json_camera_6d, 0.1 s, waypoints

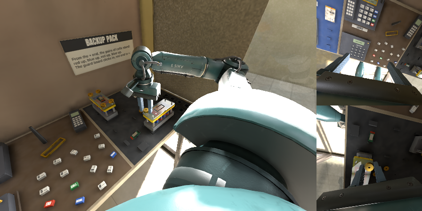R -51 15 511, 0 77 64, -95 -20 25, 27. L -412 58 172, 0 77 63, 60 -51 62, 110. Base. Head -53 39. Camera 437, 0 -77 -63
{"right": {"position": [-0.051, 0.015, 0.511], "rotation": [-0.322, 0.602, -0.730, -0.947, -0.205, 0.248], "gripper": 0.027}, "left": {"position": [-0.412, 0.058, 0.172], "rotation": [-0.797, -0.383, 0.467, 0.604, -0.506, 0.616], "gripper": 0.110}, "base": [0.000, 0.000, 0.000], "head": [-0.921, 0.686]}

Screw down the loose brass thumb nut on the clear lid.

{"right": {"position": [-0.051, 0.014, 0.511], "rotation": [0.160, 0.628, -0.761, -0.987, 0.101, -0.124], "gripper": 0.027}, "left": {"position": [-0.412, 0.058, 0.172], "rotation": [-0.797, -0.383, 0.467, 0.604, -0.506, 0.616], "gripper": 0.110}, "base": [0.000, 0.000, 0.000], "head": [-0.921, 0.686]}
